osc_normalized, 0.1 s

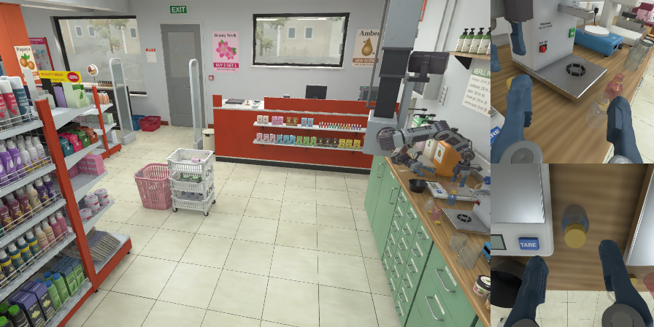R 465 -33 149, 0 0 -100, 47 -88 0, 50. L 302 -27 177, 71 -69 -12, -70 -70 -12, 72. Base. Camera -77 -1905 934, -37 84 -41, 91 40 0

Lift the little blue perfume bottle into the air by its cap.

[0.000, 0.000, 0.000, 0.000, 0.000, 0.000, -0.39, 0.020, 0.044, -0.034, -0.004, 0.051, 0.050, -1.00, 0.000, 0.000, 0.000]
